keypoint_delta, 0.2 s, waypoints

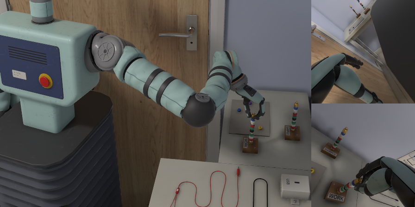R 274 969 1309, 0 100 0, 86 0 -51, 7, tips 11 29 105, 21 52 106, 5 47 104. L -328 1021 1592, 0 100 0, -100 0 0, 81, tips 13 10 103, 18 -89 104, 3 -90 105. Base. Camera 1102, -2 57 82, 100 4 0

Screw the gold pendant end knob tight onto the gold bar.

R500501499491500493507500507t500497500i500502500m500503500 L500500500t500500500 B500500500
